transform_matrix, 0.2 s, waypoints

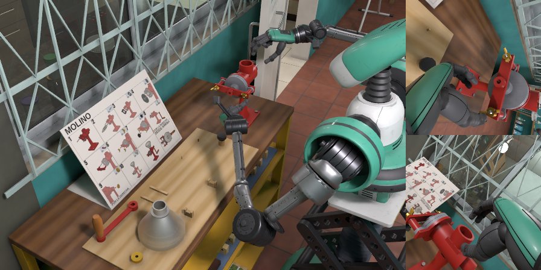R 516 -178 284, 46 39 -80, 61 52 60, 50, tips 15 15 124, 24 79 125, 6 80 125, -10 40 66, -21 39 59. L 503 -20 153, 13 -99 0, -70 -9 71, 57, tips 13 -7 125, 23 -79 126, 7 -79 125, -10 -40 66, -22 -39 60. Base. Camera -166 1081 1024, 47 -63 -62, -80 -60 0
right matrix: -0.648 0.606 0.462 0.516 0.762 0.517 0.390 -0.178 -0.002 0.605 -0.796 0.284; gripper: 0.050; thumb: 0.015 0.015 0.124; index: 0.024 0.079 0.125; middle: 0.006 0.080 0.125; ring: -0.010 0.040 0.066; little: -0.021 0.039 0.059
left matrix: 0.701 -0.702 0.126 0.503 0.090 -0.088 -0.992 -0.020 0.707 0.707 0.002 0.153; gripper: 0.057; thumb: 0.013 -0.007 0.125; index: 0.023 -0.079 0.126; middle: 0.007 -0.079 0.125; ring: -0.010 -0.040 0.066; little: -0.022 -0.039 0.060
base: 0.000 0.000 0.000

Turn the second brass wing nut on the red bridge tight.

right matrix: -0.648 0.606 0.461 0.517 0.762 0.517 0.390 -0.178 -0.002 0.604 -0.797 0.284; thumb: 0.015 0.014 0.124; ring: -0.010 0.040 0.067
left matrix: 0.702 -0.701 0.128 0.510 0.090 -0.091 -0.992 -0.019 0.707 0.707 0.000 0.151; gripper: 0.041; thumb: 0.011 -0.016 0.124; little: -0.021 -0.039 0.059
